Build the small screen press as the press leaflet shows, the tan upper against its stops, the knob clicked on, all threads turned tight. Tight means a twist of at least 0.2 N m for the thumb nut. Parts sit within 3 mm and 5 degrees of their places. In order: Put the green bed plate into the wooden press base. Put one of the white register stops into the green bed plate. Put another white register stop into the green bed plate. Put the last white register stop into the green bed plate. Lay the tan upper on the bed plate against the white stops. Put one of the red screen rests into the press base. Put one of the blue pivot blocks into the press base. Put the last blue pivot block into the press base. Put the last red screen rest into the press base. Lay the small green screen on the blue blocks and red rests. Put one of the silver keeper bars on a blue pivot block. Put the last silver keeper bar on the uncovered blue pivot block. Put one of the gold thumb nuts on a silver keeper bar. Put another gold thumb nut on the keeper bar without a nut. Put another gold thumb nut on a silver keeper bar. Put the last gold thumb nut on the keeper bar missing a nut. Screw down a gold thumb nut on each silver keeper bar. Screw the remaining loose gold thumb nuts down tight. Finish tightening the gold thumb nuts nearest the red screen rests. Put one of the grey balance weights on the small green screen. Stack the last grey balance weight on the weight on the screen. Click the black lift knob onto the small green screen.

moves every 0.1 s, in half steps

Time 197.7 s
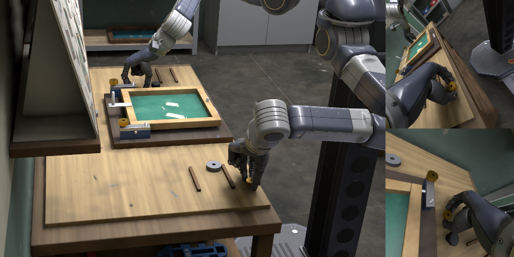C527 R468675657500600500405500532027t515525624i524569625m507567625r490540566l478539559e510599722 L543675532500600500520500402026t515474624i524433626m506433626r490460566l479461559e620633514

Rt500504500i500496500m500496500 Lt500496500i500506500m500506500
Rt500504500i500496500m500495500 Lt500496500i500506500m500506500
Rt500504500i500496500m500495500 Lt500495500i499502500m500506500
Rt500499500i500496500m500501500 Lt500498499i499503499m500501499
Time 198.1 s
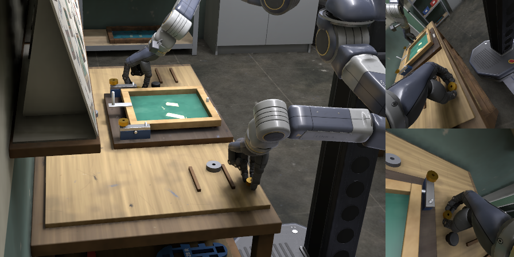C527 R468674657500600500405500532021t515528625i524564625m507563626r490540566l478539559e510599722 L543675532500600500520500402019t515472625i524437626m506438626r490460566l479461559e620633514

Ri500496500m500501500 Lt501494498i499504498m500502498r500500499
Rt500504499i500499500m500497499 Lt501489497i499506498m500504497r500500497l500500497
Rt501510498i499499499m499495499r500500499l501500499 Ll501500497
Rt500509498i499498499r500500497l501500497 Lr500500497
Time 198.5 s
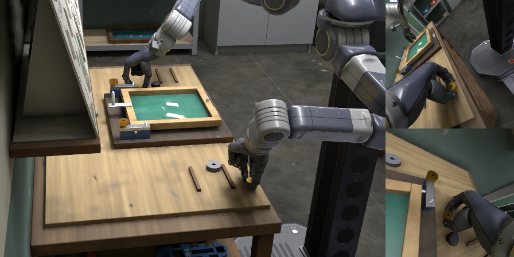C527 R468674657500600500405500532019t515529624i524563625m506563626r490540565l479539559e510599722 L543675532500600500520500402018t515471624i524438625m506438625r490460563l479461557e620633514

R501496502500498500500i499497499m500496498 L501494502i499506499r500500497l501499498
R501480502500494500500t500508498i500496499m500495498r500500497 L497480505500498500500i499506498r500500497l500500498
R501460498500488500500r500500497l500500498e509472510 L490462509500492500500t501489497r500500497l500500498
R502446491500468500500l500500498e520460519 L470450525500476500500i499506498m500505499r500500497l500500498
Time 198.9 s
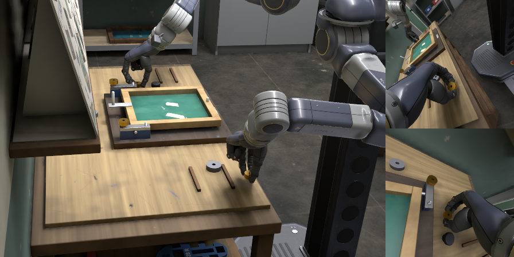C527 R468669656501600500403501524019t515529624i524563625m506563625r490540561l479540555e511596724 L541669533500600500526500403018t515471624i524438625m506438625r491460560l479461554e619631513

R500440485500448500500r500500497l500501498e532460532 L446446543500460500500l500499498e477480486
R498442480498434501500r500501497l501501498e537482541 L425444557500446500500r500499498l500499498e468476482
R496448478498426501500l500501498e536510546 L416446562501438502500e457472481
R496462480498424501500t500510498i499496499m500494498r500501498l500501498e531516537 L413458565501436502500
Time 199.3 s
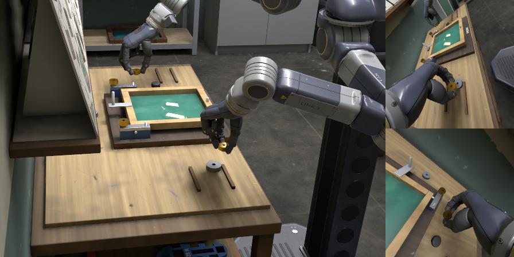C527 R467657652501600500404501473019t515529624i524563625m506563625r490541558l479541553e519592732 L524658545500600500562500422018t515471624i524438625m507438626r491459558l479459552e612626509

R498474480498426501500i499495499 L411470565501434502500i499507498r499499499l500499499
R498484478499430502500t500511497m500493497r499501499l500501499 L412482563501436502500
R498494480499432502500r499501499 L418492561501438502500
R498500480500432500500 L420500561499440502500r500499499
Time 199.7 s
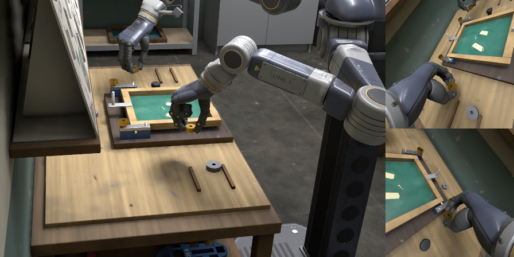C527 R466654647500600500430500428018t515529624i524562625m507563625r490542557l478542551e521597736 L505655558501600500591499459018t515471624i524438625m507438626r490459557l478459551e595618505

R498504480500434500500e485544490 L419504559499442502500
R500508479499432502500r500501499e477550478 L419506559499442502500
R499510482499434502500e473550470 L421508558499442502500
R499510484500442500500 L431510549499448502500
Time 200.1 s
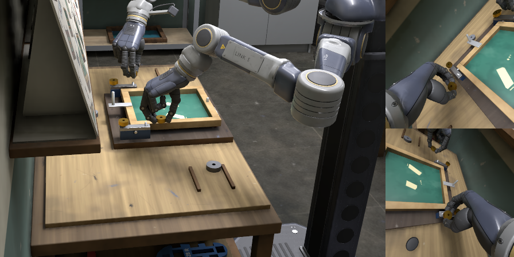C527 R466656643500600499473500404018t515529624i524562625m507563625r490542556l478542551e517607732 L487656571500600500600500501018t515471624i524438625m507438626r490458556l478459551e568612510

R502508487500454500500 L445510539499458502500
R504506491501468502500 L464506527499470502500
R502502493501480502500t501510498i499497499m499494498 L478502517501482502500
R503500497500490500500t501508498i499498499m500495498 L492500507501490502500
